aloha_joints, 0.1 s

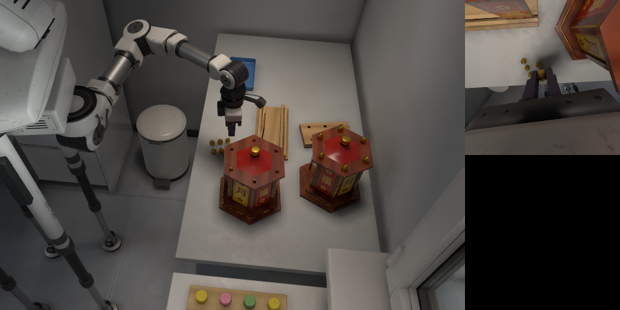R joints -69 101 80 114 76 94 134, 669 82 137, 0 -1 -100, -1 -100 1, 17. Torso joints 530. Base. Camera 564 -792 1102, 8 62 -78, 100 -9 3
[-1.211, 1.755, 1.394, 1.990, 1.323, 1.648, 2.344, 0.15, 0.530, 0.000, 0.000, 0.000]

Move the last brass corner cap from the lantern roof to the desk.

[-1.240, 1.690, 1.493, 2.008, 1.423, 1.584, 2.315, 0.00, 0.530, 0.000, 0.000, 0.000]
